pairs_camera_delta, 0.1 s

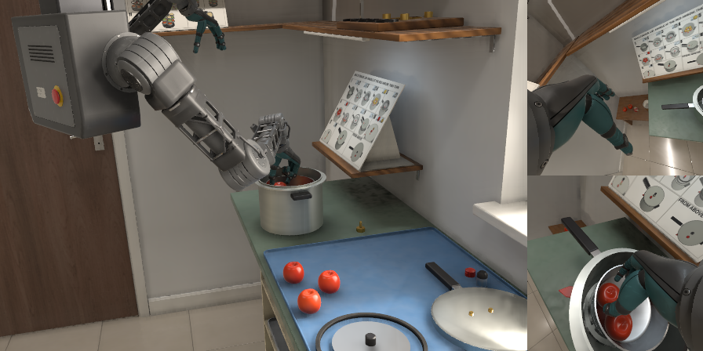R 56 17 1722, -21 92 34, 76 -6 65, 35, tips 15 12 125, 15 80 125, 6 43 70, -10 41 62. L -187 -441 1810, 6 95 31, -74 25 -63, 96, tips 15 12 123, 21 -106 124, 4 -106 125, -13 -107 122. Base. Camera 687, -6 -95 -31

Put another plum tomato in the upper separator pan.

R: position x=+15 y=-30 z=-32 rotation rx=-0.1 ry=+0.0 rz=+0.0 grip=-1 thumb thumb_x=+0 thumb_y=+0 thumb_z=+0 index index_x=+0 index_y=+0 index_z=+0 middle middle_x=+0 middle_y=+0 middle_z=+3 ring ring_x=+0 ring_y=+0 ring_z=+3 | L: position x=+0 y=+0 z=+0 | base forward=+0 left=+0 turn_left=+0.0
